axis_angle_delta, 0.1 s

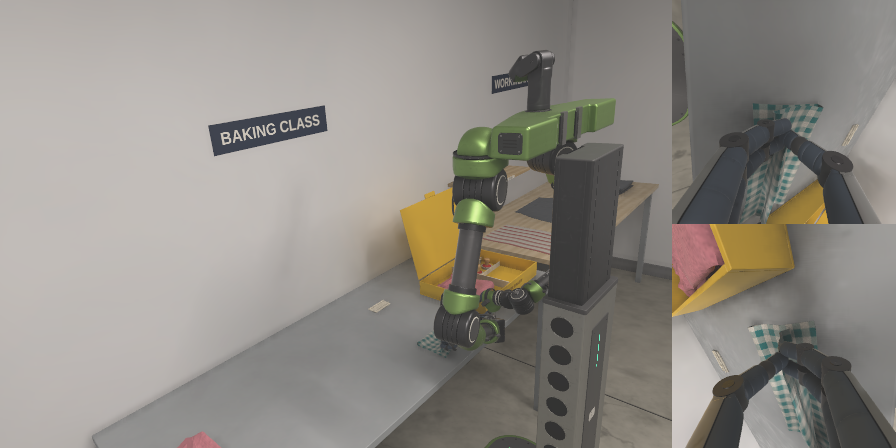R 317 -126 47, 63 5 -78, -77 15 -62, 0, tips 0 -4 145, 12 4 147, -12 5 147. L 296 107 47, 62 -4 -78, 77 18 61, 0, tips 0 2 145, 12 -1 146, -12 -5 147. Base. Camera -563 1288 1040, 72 -61 -32, -67 -74 -10

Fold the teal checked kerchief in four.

right position: -0.7 -0.2 -0.8; rotation: -0.29 -0.96 0.00 0.7; thumb: 0.0 2.3 -1.4; index: 0.0 -1.9 -1.0; middle: 0.0 -1.9 -1.1
left position: -0.6 0.2 -0.8; rotation: 0.03 -0.91 0.41 1.2; thumb: 0.0 -2.2 -1.3; index: 0.0 1.6 -0.9; middle: 0.0 2.0 -1.1
base: 0.0 0.0 0.0
